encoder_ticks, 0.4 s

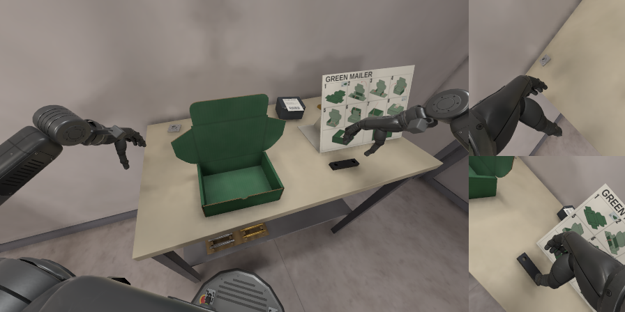R joints 77 50 -62 71 96 -70 -30, 587 -300 988, -3 3 -100, 69 73 0, 59, tips 15 10 124, 21 84 126, 4 84 125, -12 84 122, -27 86 109. L joints -18 74 30 119 64 -73 28, 395 453 973, -1 0 -100, -99 -12 1, 92, tips 15 7 124, 21 -99 125, 4 -101 126, -12 -99 122, -28 -99 105. Torso joints 294. Base. Head 13 45. Camera 91 19 1384, 66 16 -73, 23 -97 -1
2930,2616,1339,2854,3137,1247,1704,59,15,10,124,21,84,126,4,84,125,-12,84,122,-27,86,109,1846,2892,2394,3402,2781,1217,2371,92,15,7,124,21,-99,125,4,-101,126,-12,-99,122,-28,-99,105,294,0,0,2048,2197,2558

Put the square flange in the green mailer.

2908,2631,1330,2888,3101,1295,1789,61,15,9,124,21,85,125,4,85,125,-12,86,122,-27,87,109,1710,3245,2286,3241,2897,1535,2537,96,15,9,124,21,-103,125,4,-103,126,-12,-103,122,-28,-102,103,294,0,0,2048,2197,2558
